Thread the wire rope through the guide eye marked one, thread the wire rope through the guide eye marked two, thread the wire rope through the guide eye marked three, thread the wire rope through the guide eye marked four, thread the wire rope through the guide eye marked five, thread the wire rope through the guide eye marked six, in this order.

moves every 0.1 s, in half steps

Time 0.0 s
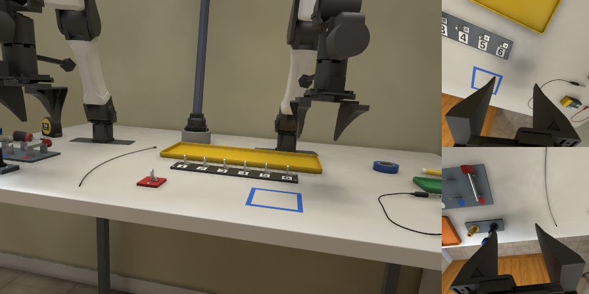C510 R404523417501600503600499499075 L553524414500600501600500498075

R500500500500500500480
R508508497500498500500 L496500502500506502500
R523522490498494502500 L487498505498514504500
R540536482496488502500 L481498510495524506500
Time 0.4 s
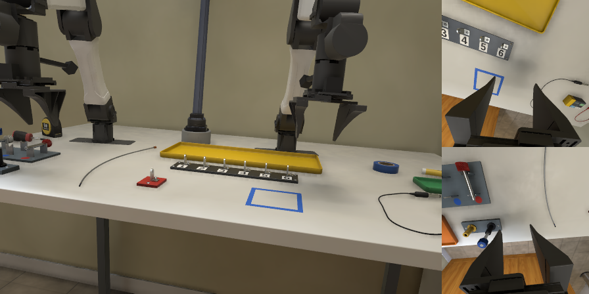C510 R407525416500600502600500502055 L551524414498600501600502492075

R557546474492484501500 L472496513493532509500
R565550471492482503500 L470496513493536511500
R569552471490482503500 L468498513493538511500
R567550475490482503500 L468502515493540509500
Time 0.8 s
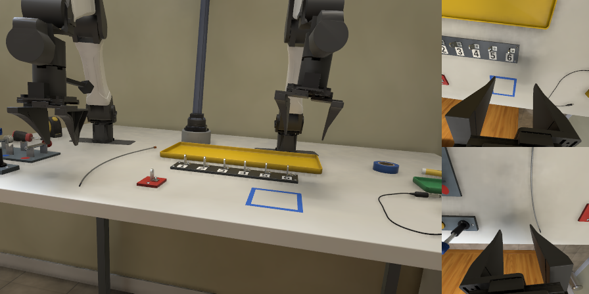C510 R420535410499600494599502515055 L545524417491600498594508467075

R563546478492482501500 L468504515493540509500
R554540482494484501500 L470504515493538511500
R542536486494488501500 L470506513493538511500
R529528491496492502500 L477506510495530508500
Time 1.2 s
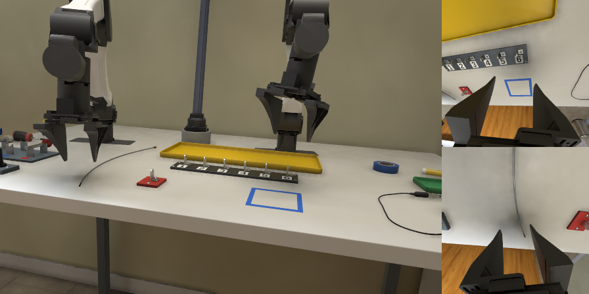C510 R430541406499599489597503525055 L540525420483599497581512443075

R519520494498494502500 L487502505498516504500
R510514497
hold
hold
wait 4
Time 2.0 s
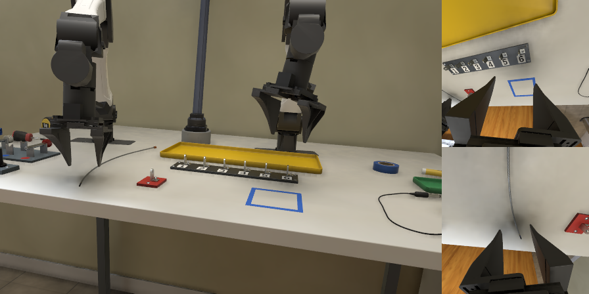C510 R432543406500599488596504526055 L539525420483598497579512440075

R500518498502498502483
R502532498502496500469
R502536500502496500500
R502530502500496500481
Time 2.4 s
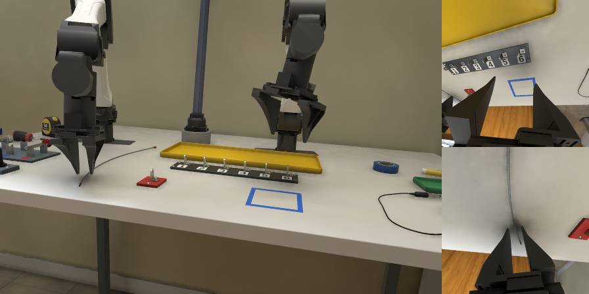C510 R432548406500599489596504528014 L539525420483598497579512440075

R502524500
R500522502
R500520502
R500524502502498500494
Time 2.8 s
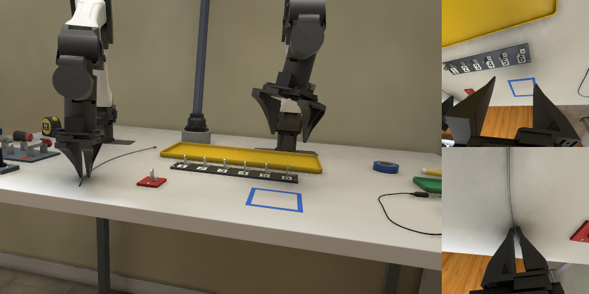C510 R433549405501599488596502529004 L539525420483598497579512440075

hold
R498524502502498504497
R496524502
R494524501502500502505
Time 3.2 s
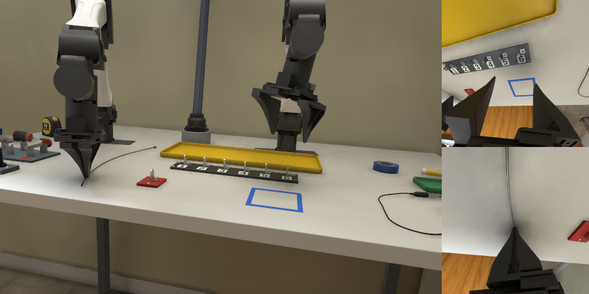C510 R432549405501599488596503529001 L539525420483598497579512440075

hold
hold
R496524504504498504497
hold
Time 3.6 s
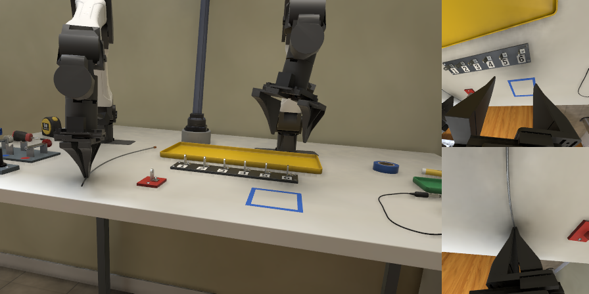C510 R433549405501599487596503529001 L539525420483598497579512440075

R494524503504500502505
R494524503504500502505
hold
R496524504504500504509
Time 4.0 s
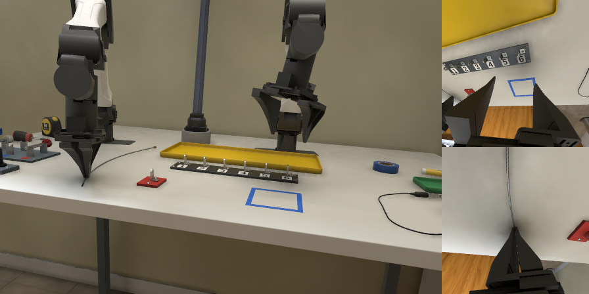C510 R433549405501599487596503529005 L539525420483598497579512440075

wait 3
R502522504
R502514502502500500500
R502504500500500498494
R502502500
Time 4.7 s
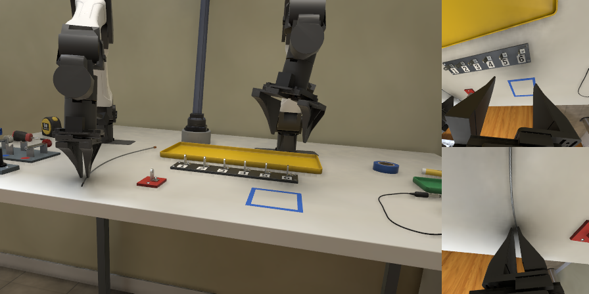C510 R432549405500599487596504529003 L539525420483598497579512440075

hold
hold
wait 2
R499498494502500500500 L491500505498508504500
R499492490502498500500 L485502508497516506500
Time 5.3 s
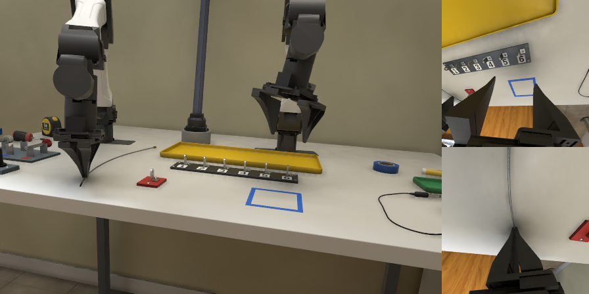C510 R432549405500599488596504529003 L539525420482598497578512439075

R506484497500488500500 L479502512495526508500
R511480507500476500500 L472504513493532509500
R512480515500468498500 L470506515493536509500
R516478522498462496500 L468508513493536509500
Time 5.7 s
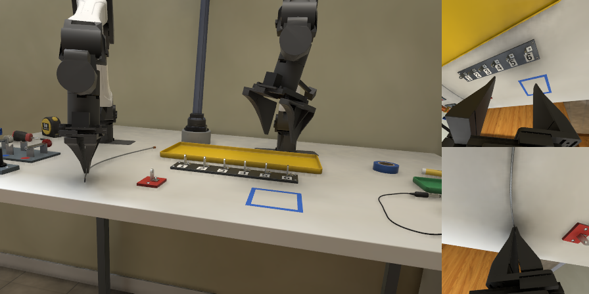C510 R434546405502599488591503542003 L534526423476597498563514424075

R520480524498458496500 L472510513495536510500
R524484525498458498500 L474510513495536510500
R525488527498458498500 L474514513493536511500
R527490533500458498500 L474516513493538511500
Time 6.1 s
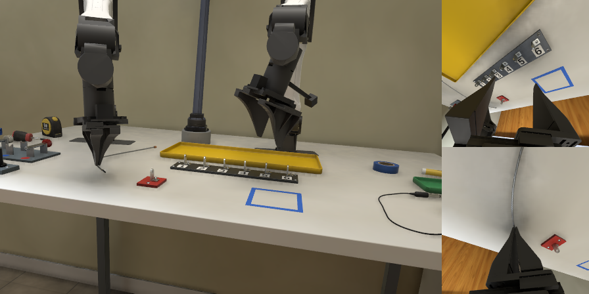C510 R438543410507599489575502566003 L529529425469595501541514410075

R528492535500460498500 L477518512493536509500
R532494536498460498500 L477518508493536509500
R534494540498458498500 L479520508495536512500
R534494540500458496500 L479520510495536512500
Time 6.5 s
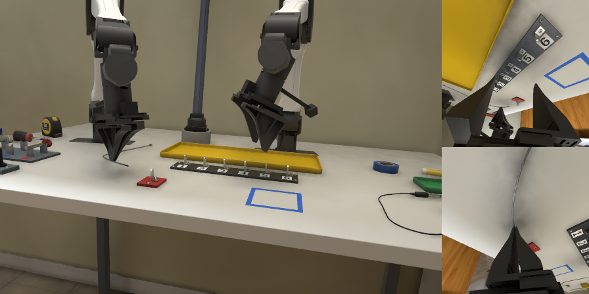C510 R443542416511599491557501582003 L525532427465593505520513403075

R536498544500458496500 L481526512495536510500
R539500550500460498500 L481532512497536510500
R542502557498462498500 L483530508497532508500
R544502557498466498500 L487524507497526508500
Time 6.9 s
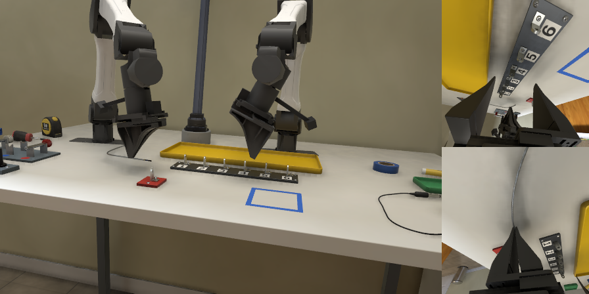C510 R452542427515599495529500596003 L521538429460591512492510401075

R541502553500474498500 L491516505497520506500
R536502544500484500500 L495514506498514504500
R523504529500490500500 L496510504500508502500
R512502517
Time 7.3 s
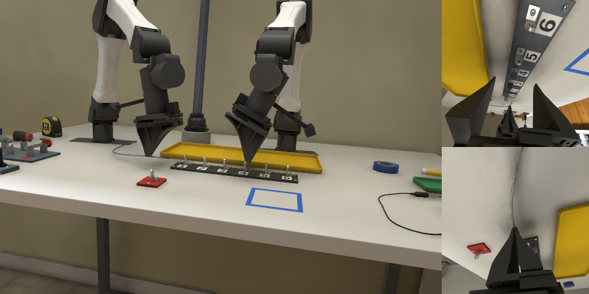C510 R459543435516599497516500599003 L520540430459590515482508402075

R507500509
hold
hold
R500498502
